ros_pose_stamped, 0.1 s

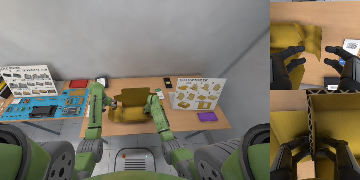R 465 -126 5, 11 0 -99, -6 100 0, 0, tips 19 -9 129, 18 5 129, -18 7 129, -18 -7 129. L 438 198 142, 0 -10 -100, -6 99 -10, 48, tips 19 32 130, 18 -32 131, -18 -32 131, -18 32 131. Base. Head 0 55. Camera 101 1 863, 57 0 -82, 0 -100 0
right_pose: {position: {x: 0.4651, y: -0.1257, z: 0.0045}, orientation: {x: -0.031, y: 0.998, z: 0.000, w: 0.056}}
right_gripper: {position: 0.0000}
right_thumb: {thumb_x: 0.0190, thumb_y: -0.0087, thumb_z: 0.1294}
right_index: {index_x: 0.0184, index_y: 0.0048, index_z: 0.1289}
right_middle: {middle_x: -0.0184, middle_y: 0.0075, middle_z: 0.1288}
right_ring: {ring_x: -0.0184, ring_y: -0.0073, ring_z: 0.1292}
left_pose: {position: {x: 0.4381, y: 0.1976, z: 0.1417}, orientation: {x: 0.030, y: -0.998, z: 0.048, w: 0.001}}
left_gripper: {position: 0.0480}
left_thumb: {thumb_x: 0.0188, thumb_y: 0.0320, thumb_z: 0.1303}
left_index: {index_x: 0.0184, index_y: -0.0320, index_z: 0.1306}
left_middle: {middle_x: -0.0184, middle_y: -0.0323, middle_z: 0.1307}
left_ring: {ring_x: -0.0184, ring_y: 0.0323, ring_z: 0.1307}
base: {forward: 0.0000, left: 0.0000, turn_left: 0.000}
head: {pan: -0.001, tilt: 0.960}

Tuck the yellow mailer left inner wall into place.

right_pose: {position: {x: 0.4648, y: -0.1262, z: -0.0026}, orientation: {x: -0.032, y: 0.998, z: 0.000, w: 0.052}}
right_thumb: {thumb_x: 0.0188, thumb_y: -0.0030, thumb_z: 0.1256}
right_index: {index_x: 0.0184, index_y: -0.0048, index_z: 0.1236}
right_middle: {middle_x: -0.0184, middle_y: -0.0060, middle_z: 0.1218}
right_ring: {ring_x: -0.0184, ring_y: 0.0057, ring_z: 0.1231}
left_pose: {position: {x: 0.4335, y: 0.2302, z: 0.1314}, orientation: {x: 0.030, y: -0.996, z: 0.079, w: 0.002}}
left_gripper: {position: 0.0488}
left_thumb: {thumb_x: 0.0188, thumb_y: 0.0321, thumb_z: 0.1302}
left_index: {index_x: 0.0184, index_y: -0.0325, index_z: 0.1306}
left_middle: {middle_x: -0.0184, middle_y: -0.0320, middle_z: 0.1299}
left_ring: {ring_x: -0.0184, ring_y: 0.0311, ring_z: 0.1307}
